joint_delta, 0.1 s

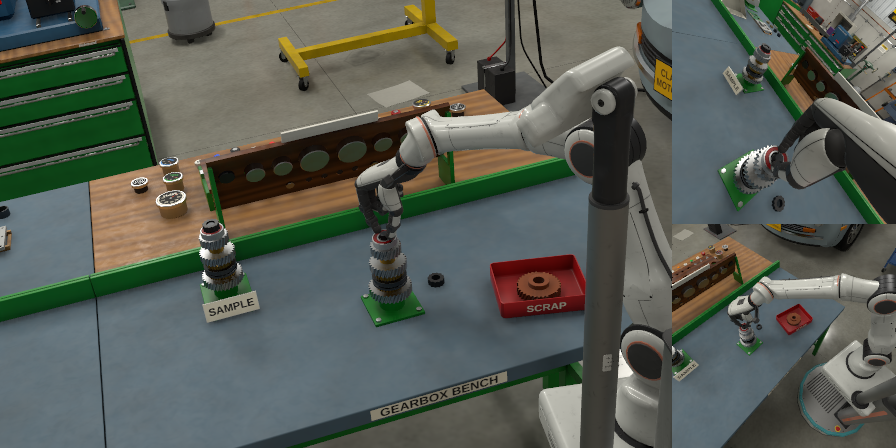R joints -36 16 93 -5 39 -18, 583 419 217, 1 0 -100, 76 65 1, 6, tips 21 46 177, 22 85 177, 9 62 106, -14 57 94, -30 55 84. Torso joints 517. Base. Camera -1033 524 1249, 85 0 -53, -8 -99 -12

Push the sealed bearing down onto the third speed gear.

R500510516507475505505t499498501i499505501m500500500r500500500l500500500 T499 B500500500
